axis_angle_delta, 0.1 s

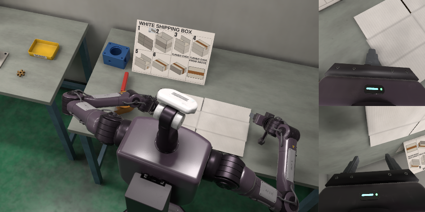R 558 -313 141, 61 28 -74, -12 96 26, 80. L 505 161 18, 52 -30 -80, -50 -86 0, 0. Base. Camera -483 -155 1639, 52 18 -84, 36 -93 3

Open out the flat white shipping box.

right position: 0.0 0.0 0.0
left position: 0.1 -1.4 0.0; rotation: -0.37 -0.46 -0.80 9.3; gripper: 0.0
base: 0.0 0.0 0.0
